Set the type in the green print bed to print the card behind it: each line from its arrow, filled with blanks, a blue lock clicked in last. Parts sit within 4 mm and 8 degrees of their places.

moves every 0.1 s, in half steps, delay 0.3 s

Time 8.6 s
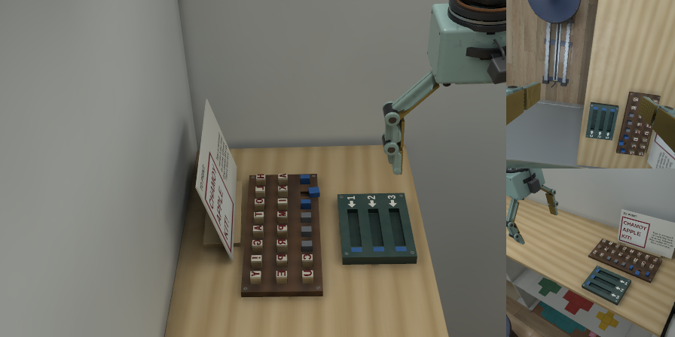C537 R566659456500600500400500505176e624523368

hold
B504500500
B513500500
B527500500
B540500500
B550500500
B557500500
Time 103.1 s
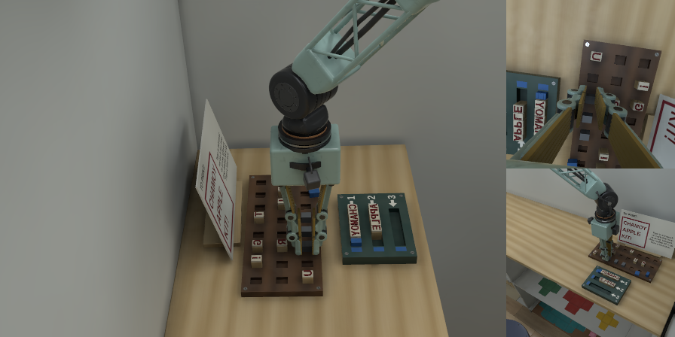C537 R511731499500600499400500505019e573564444

R524464502
R553474503
R577482505
R593492508
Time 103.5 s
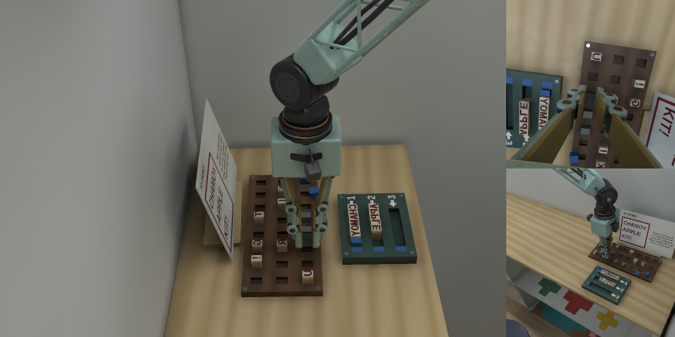C537 R512725500500600500400500505019e577559442

R599498509
R595500508
R585500506
R561506503
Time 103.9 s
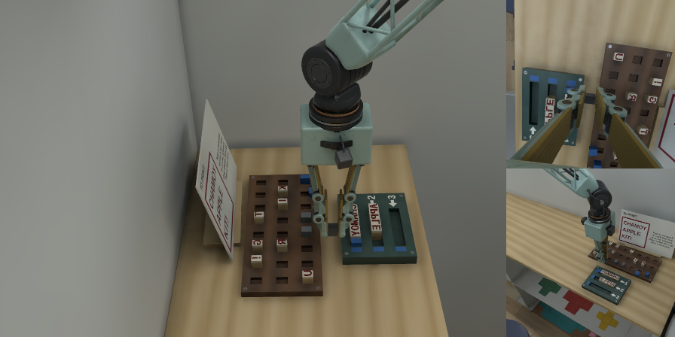C537 R526722500499600500400499505019e585553442

R534514503
R512520503
R501526502
R498518501
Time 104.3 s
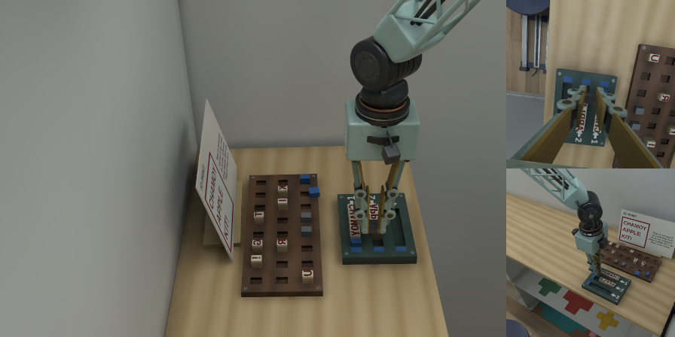C537 R544723502498600499400498505019e595548444

hold
hold
R500500500
hold
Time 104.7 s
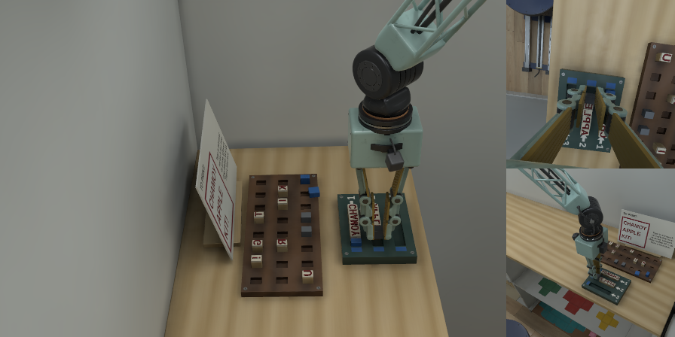C537 R545727502500600499400500505019e593551446

R502506501
R501510502
R499512502
R499510502
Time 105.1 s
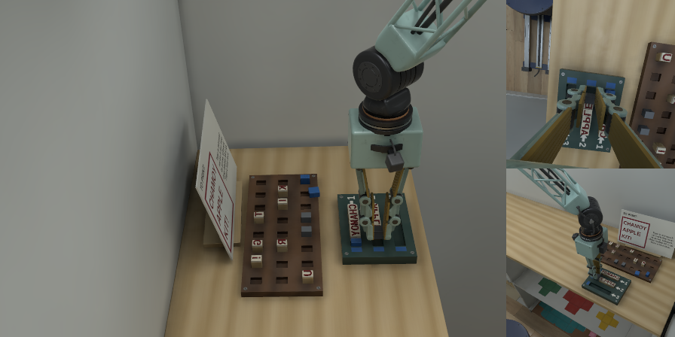C537 R545727502500600499400500505019e594551446

R499510502
R499512502
R499512502
R499510502
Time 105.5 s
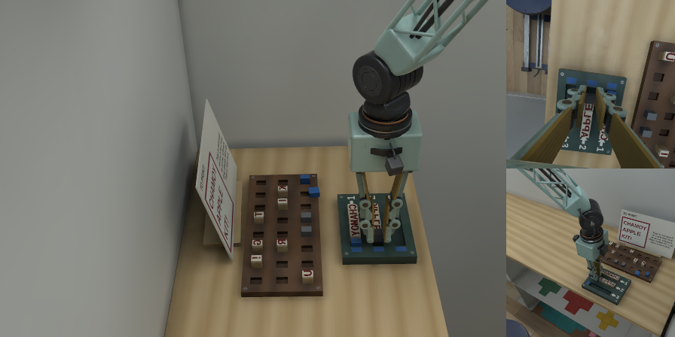C537 R545729502500600499400500505019e593552447

hold
hold
R500500500500500500510
hold
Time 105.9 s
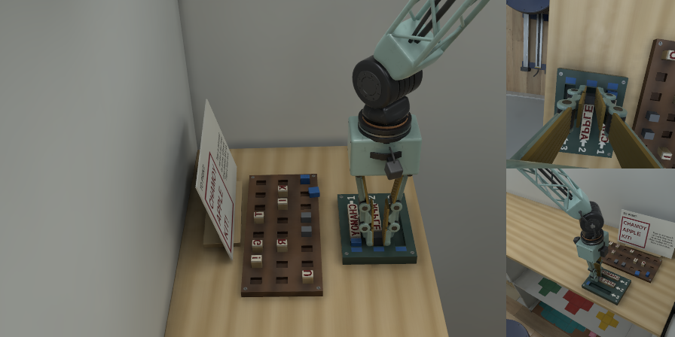C537 R545731503500600499400500505019e592553448

hold
hold
hold
R500486500
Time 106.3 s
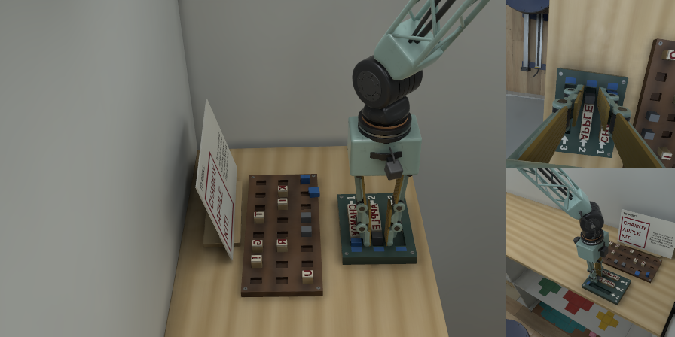C537 R545731503500600499400500505029e592553448

R500470500
R496462507
R487468519
R472484542
R456496565
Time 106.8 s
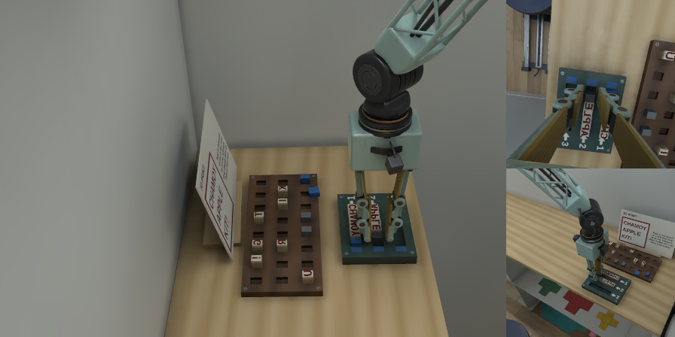C537 R545726503500600500400500505029e594551446

R446502581
R442502588
R442502590
R442504590
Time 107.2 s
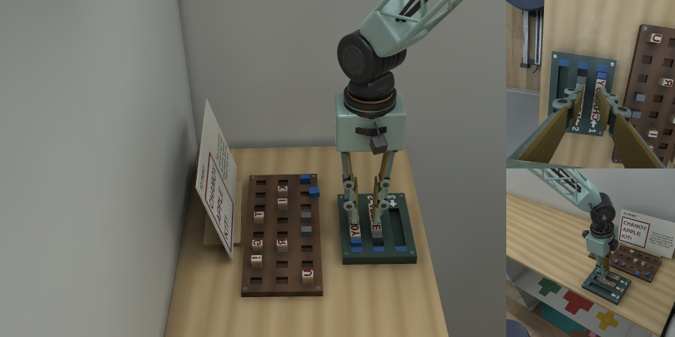C537 R537724515501600498400501505029e590557452

R442502590
R442502590
R443506584
R449508578
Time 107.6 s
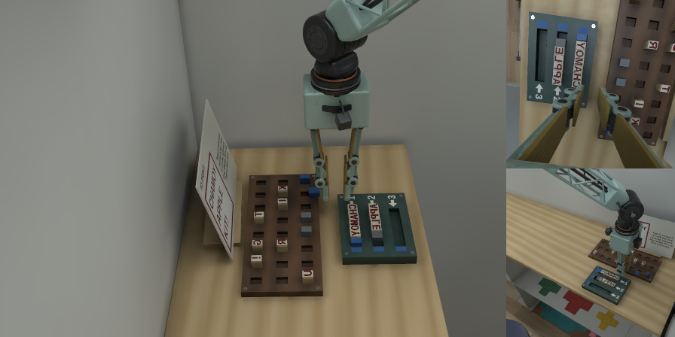C537 R525724534501600498400501505029e584570462

R463510556
R479512534
R490508514
hold
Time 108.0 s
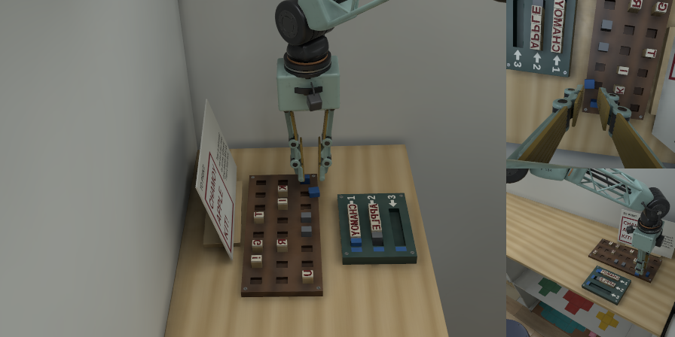C537 R515725550501600497400502505029e579585470

hold
hold
R500518500
R500534500
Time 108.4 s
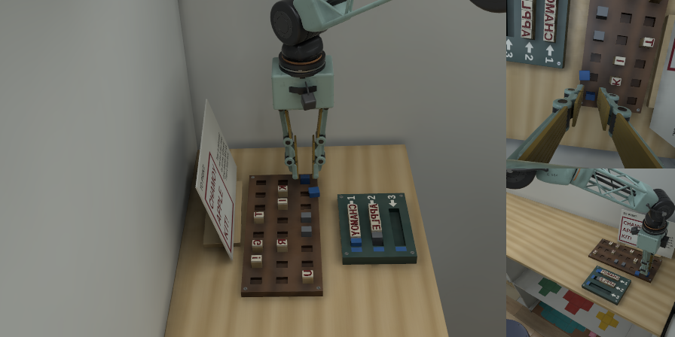C537 R513726551500600499400500505029e578586471

R498534499
R498516499
R500502500
R500502500500500500482
